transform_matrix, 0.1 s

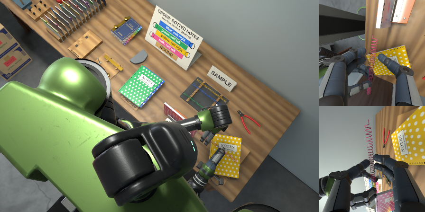R 366 -114 170, 97 0 -24, -24 -3 -97, 7, tips 0 -13 144, 12 12 146, -12 11 146. L 375 -31 172, -41 -4 -91, 91 -2 -41, 27, tips 0 22 145, 12 -21 146, -12 -21 146. Base. Camera 31 -53 1336, 26 23 -94, 65 -76 -1
right matrix: 0.010 -0.243 0.970 0.366 -0.999 -0.033 0.002 -0.114 0.031 -0.969 -0.243 0.170; gripper: 0.007; thumb: 0.000 -0.013 0.144; index: 0.012 0.012 0.146; middle: -0.012 0.011 0.146
left matrix: 0.007 0.914 -0.406 0.375 0.999 -0.023 -0.036 -0.031 -0.042 -0.405 -0.913 0.172; gripper: 0.027; thumb: 0.000 0.022 0.145; index: 0.012 -0.021 0.146; middle: -0.012 -0.021 0.146
base: 0.000 0.000 0.000

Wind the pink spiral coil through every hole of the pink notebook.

right matrix: 0.010 -0.243 0.970 0.366 -0.999 -0.033 0.002 -0.114 0.032 -0.970 -0.243 0.170; gripper: 0.000; thumb: 0.000 -0.005 0.141; index: 0.012 0.003 0.143; middle: -0.012 0.003 0.143
left matrix: -0.002 0.913 -0.407 0.377 0.999 -0.017 -0.044 -0.032 -0.047 -0.407 -0.912 0.172; gripper: 0.026; thumb: 0.000 0.021 0.145; index: 0.012 -0.019 0.146; middle: -0.012 -0.020 0.146
